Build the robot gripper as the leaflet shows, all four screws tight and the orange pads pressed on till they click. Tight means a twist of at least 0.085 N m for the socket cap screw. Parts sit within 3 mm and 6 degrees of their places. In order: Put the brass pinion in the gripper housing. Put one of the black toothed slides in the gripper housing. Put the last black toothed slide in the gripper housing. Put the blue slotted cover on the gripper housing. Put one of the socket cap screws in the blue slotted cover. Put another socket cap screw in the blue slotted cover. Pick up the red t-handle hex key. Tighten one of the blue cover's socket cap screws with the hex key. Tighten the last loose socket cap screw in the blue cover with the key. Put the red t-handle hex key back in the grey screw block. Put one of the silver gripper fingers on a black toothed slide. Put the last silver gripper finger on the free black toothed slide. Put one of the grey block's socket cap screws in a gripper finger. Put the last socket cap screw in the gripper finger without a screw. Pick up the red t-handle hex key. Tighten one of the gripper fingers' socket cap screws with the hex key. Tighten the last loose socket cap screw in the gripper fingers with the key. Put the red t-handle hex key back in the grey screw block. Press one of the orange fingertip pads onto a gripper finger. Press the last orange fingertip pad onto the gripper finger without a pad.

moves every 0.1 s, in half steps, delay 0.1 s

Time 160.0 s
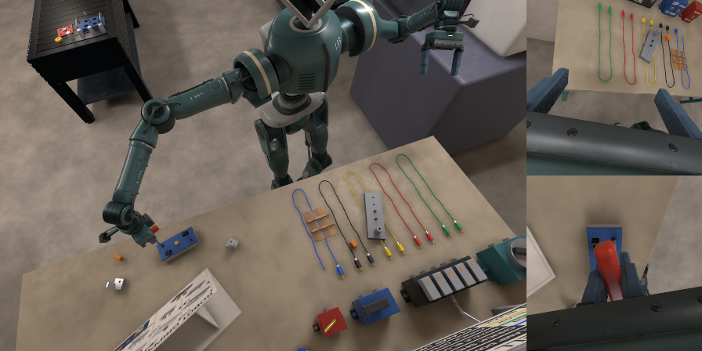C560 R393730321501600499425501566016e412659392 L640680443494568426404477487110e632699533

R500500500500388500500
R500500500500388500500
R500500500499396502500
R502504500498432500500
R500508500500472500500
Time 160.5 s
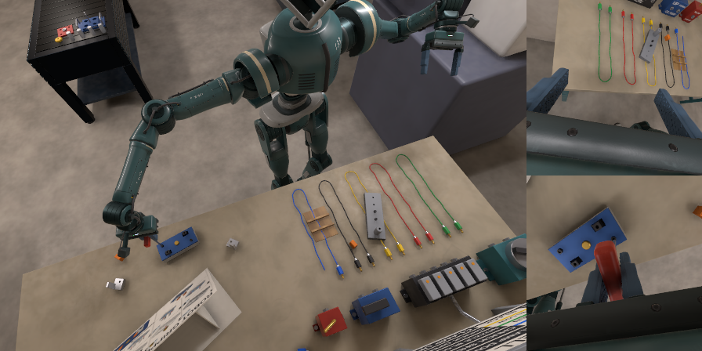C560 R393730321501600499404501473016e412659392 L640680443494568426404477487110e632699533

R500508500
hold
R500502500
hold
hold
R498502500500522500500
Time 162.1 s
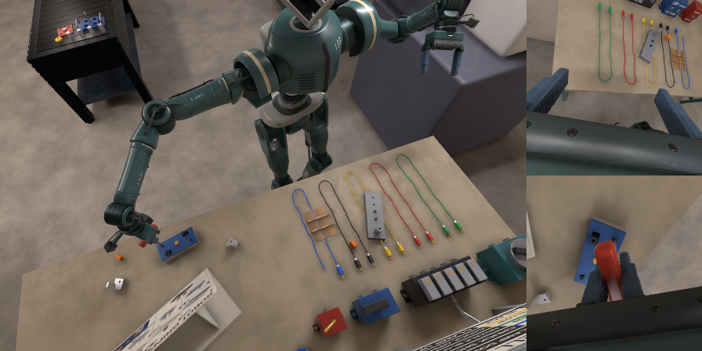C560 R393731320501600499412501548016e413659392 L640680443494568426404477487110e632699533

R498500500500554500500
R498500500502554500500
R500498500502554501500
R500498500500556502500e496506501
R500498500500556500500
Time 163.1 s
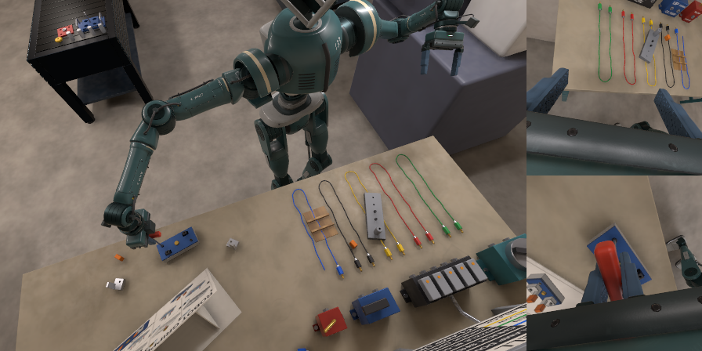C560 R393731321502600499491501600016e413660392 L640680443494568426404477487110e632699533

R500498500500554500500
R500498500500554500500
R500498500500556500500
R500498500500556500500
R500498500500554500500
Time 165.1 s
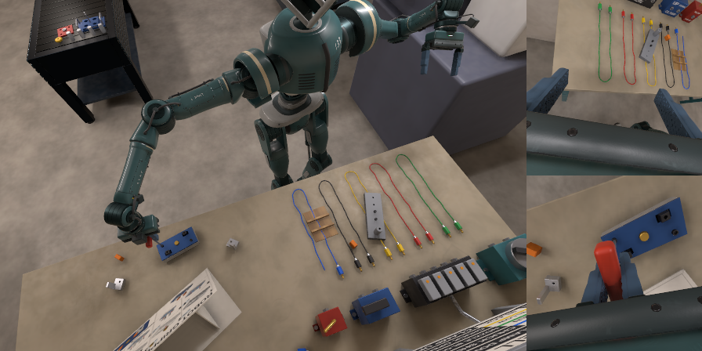C560 R393731321502600500597499525016e413659392 L640680443494568427404477487110e632699533

hold
hold
R498492500498494500500
R498484500498480500500
R500484500499444502500
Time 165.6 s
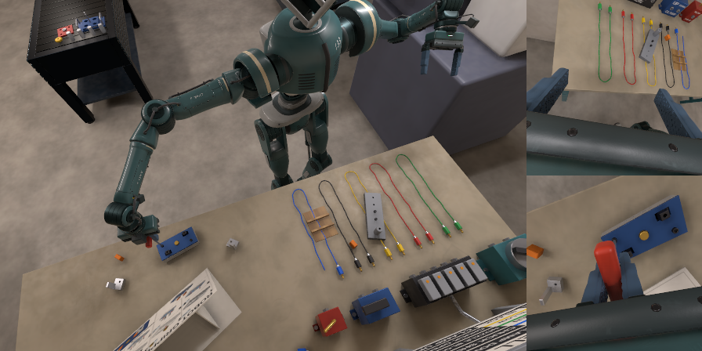C560 R393731321501600499597499526016e412659392 L640680443494568427404477487110e632699533

R502494500500408502500
R500500500500390502500
R500500500500386500500
R500498500500386500500
R500498500500384502500
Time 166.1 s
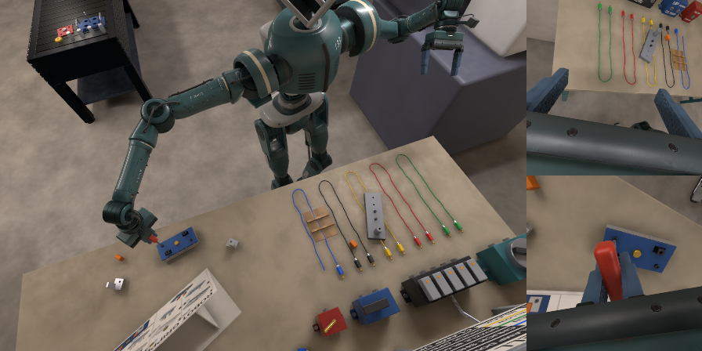C560 R393729321501600499553500585016e412659393 L640680443494568426404477487110e632699533

R500498500500384502500
R500498500499386502500
R500498500498386500500
R500498500500386500500e499508502
R500498498500386502500
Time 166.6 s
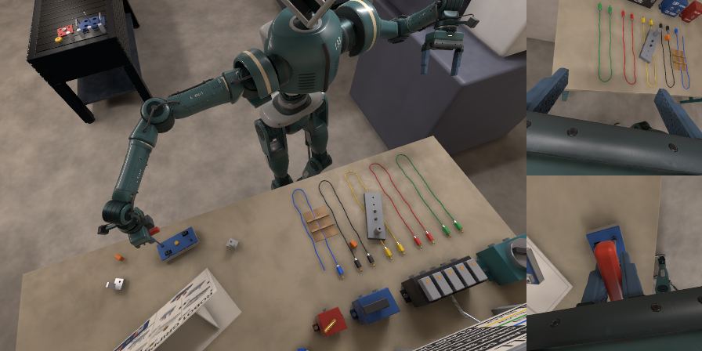C560 R393729321501600499446501584016e412658393 L640680443494568426404477487110e632699533

R501498498499384502500
R500500500499384502500
R500498500500384500500
R500498500500386500500
R502498500500386500500
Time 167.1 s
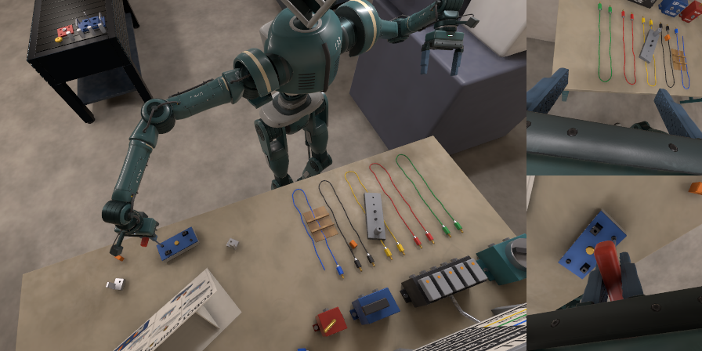C560 R393728321501600499400501506016e412659393 L640680443494568426404477487110e632699533

R500498500499386502500
R500498500499386502500
R500498500500386502500e499506502
R502498500500394500500
R502500500500430500500
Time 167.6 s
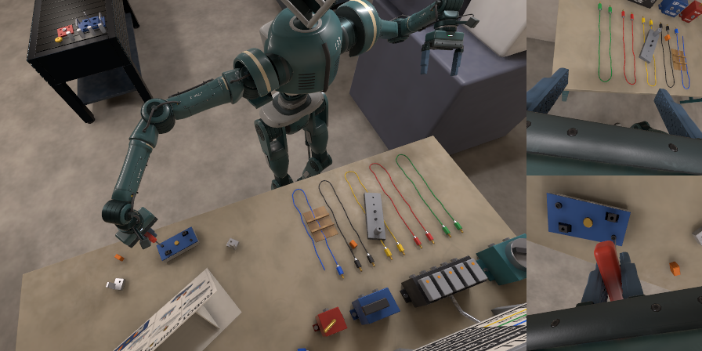C560 R393728321500600499443500418016e412659393 L640680443494568426404477487110e632699533

hold
hold
R500500500500500500500
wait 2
R500504500
R500506500
R500506500
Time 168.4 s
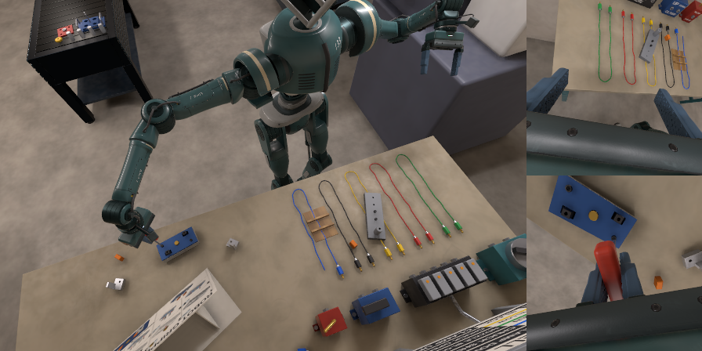C560 R393728320501600499470499404016e412660393 L640680443494568426404477487110e632699533

hold
hold
hold
R500502500
R500506500
R500510500
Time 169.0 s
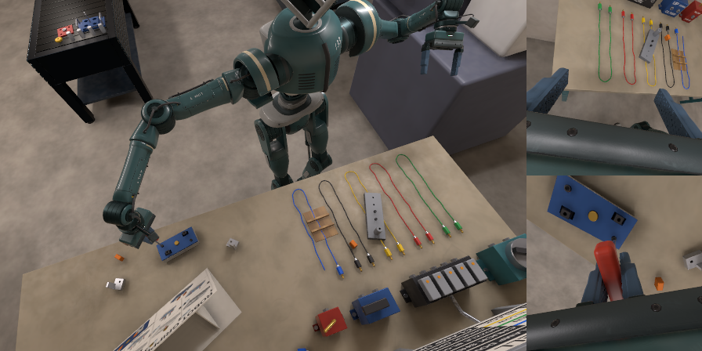C560 R393729320501600499470499405016e412660393 L640680443494568426404477487110e632699533

R500510500
R500510500
R500512500
R500510500
R500498500
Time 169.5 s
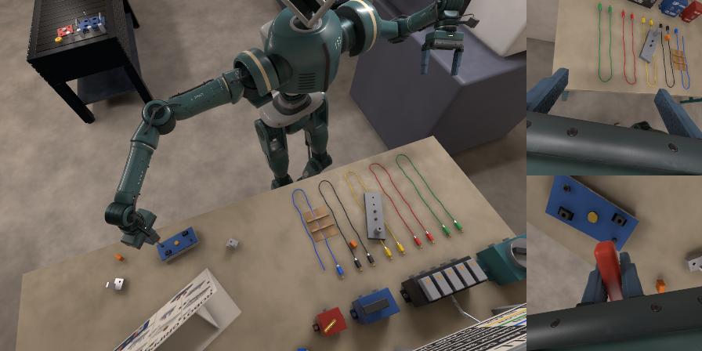C560 R394732321501600499470499405016e412660392 L640680443494567426404477487110e632699533

hold
hold
R500498500
hold
hold
R500500498500522500500
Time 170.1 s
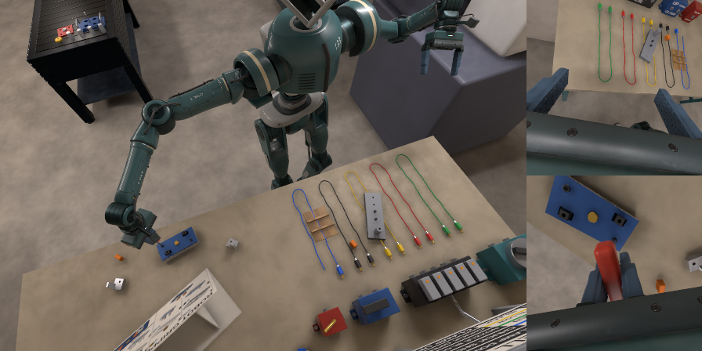C560 R394731321501600499470499405016e412660392 L640680443494568426404477487110e632699533

R500500498502544500500
R500500498500556500500
R500500500500558500500
R500500500500558500500
R500500500500556500500
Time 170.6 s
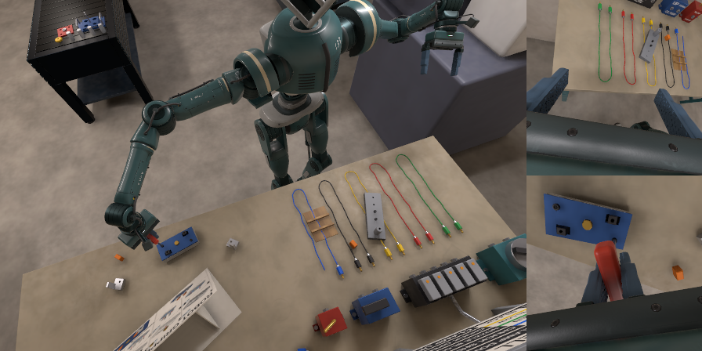C560 R394731320501600500439500421016e413660392 L640680443494568426404477487110e632699533

R500500500500542500500
R500500500500486500500
R500500500500472500500
hold
hold
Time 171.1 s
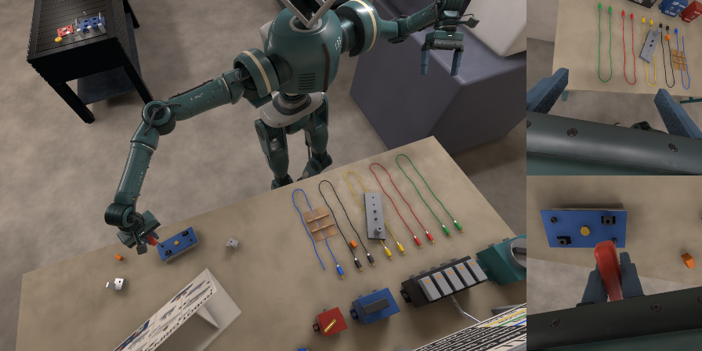C560 R394731320501600500428501431016e413660391 L640680443494568426404477487110e632699533

hold
R500498498
R497498497
hold
hold
hold
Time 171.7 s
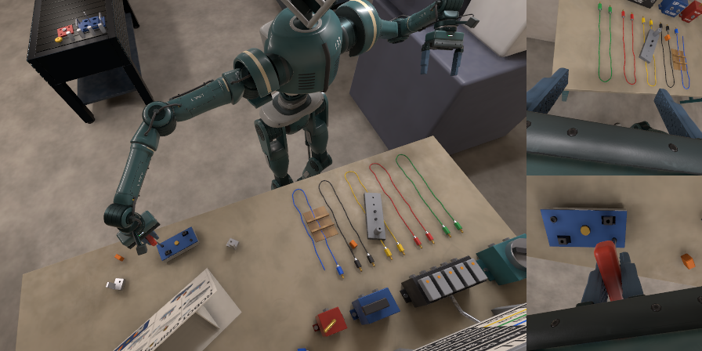C560 R393731320501600500428501431016e413660391 L640680443494568426404477487110e632699533

R500500500
R502500501
hold
R502500501
hold
hold
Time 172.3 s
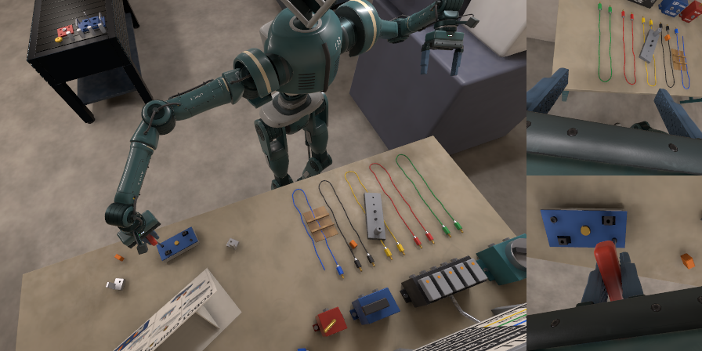C560 R394731320501600499428500431016e413660392 L640680443494568426404477487110e632699533

R500500500
R500500498
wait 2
R500500500
hold
R500500500500504500500
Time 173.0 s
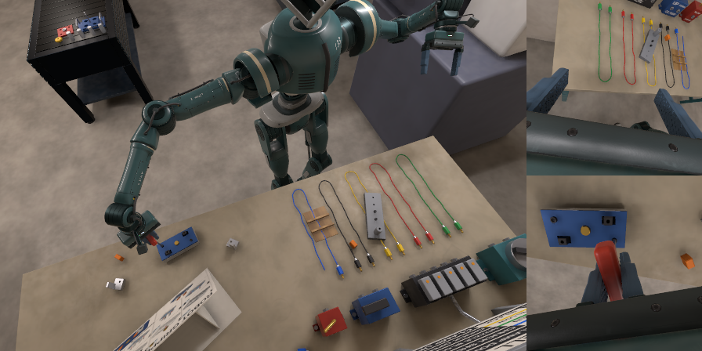C560 R394731320501600500428500431016e413660391 L640680443494568426404477487110e632699533

R500500500500522500500
R500500500500542500500
R500500500500552498500
R500500498500554498500
R500500498500554500500
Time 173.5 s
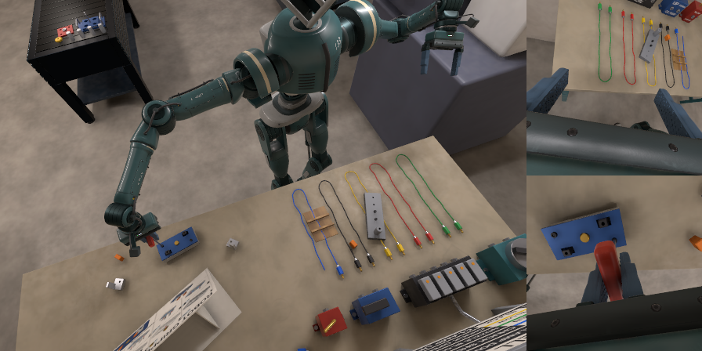C560 R393731320501600500411501455016e413660391 L640680443494568426404477487110e632699533

R500502500500554500500
R500502500500554500500
R500500500500554500500
R500500498500554500500
R500500500500554500500
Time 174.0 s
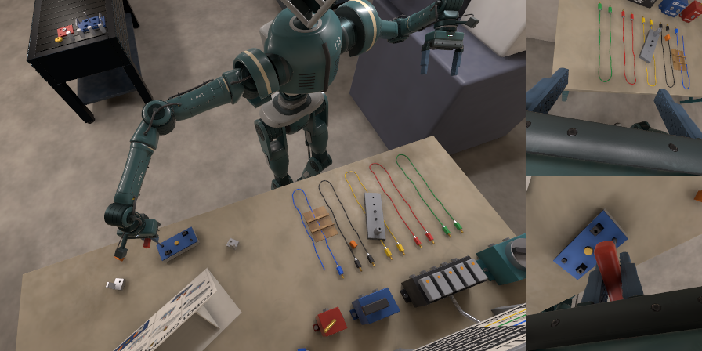C560 R393731320501600500400501503016e413659391 L640680443494568426404477487110e632699533

R500500500500554500500
R500500500500554500500
R500500500500554498500
R500500500500556498500
R500500498500556500500
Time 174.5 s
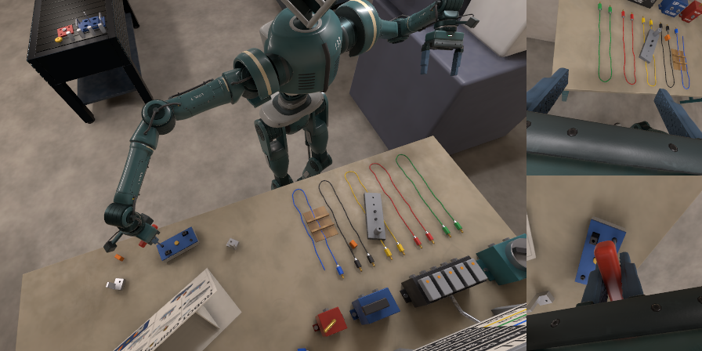C560 R393731320501600500411501545016e413659391 L640680443494568426404477487110e632699533

R500500498500554500500e498506500
R500502500500554500500
R500502500500554500500
R500502500500554500500
R500500498500554500500
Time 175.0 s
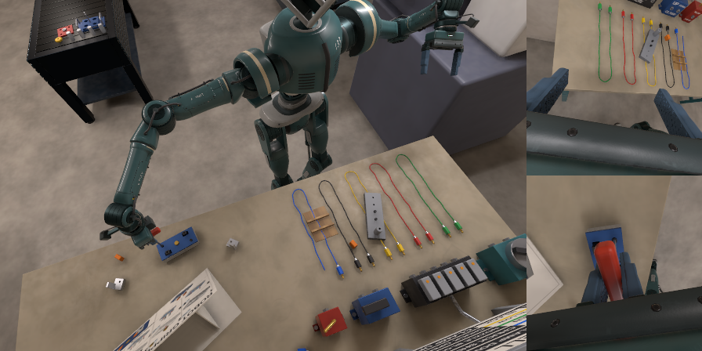C560 R393731320501600500447501585016e413659391 L640680443494568426404477487110e632699533

R500500498500554498500
R500500500500554498500
R500500500500556500500
R500500500500556500500
R500500500500554500500
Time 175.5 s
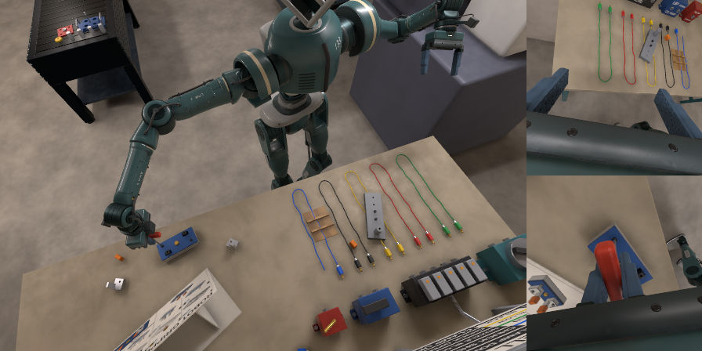C560 R393731320501600500494500600016e413659391 L640680443494568426404477487110e632699533

R500500500500554500500
R500500500500554500500
R500500500500554500500
R500500500500554500500
R500502500500550500500
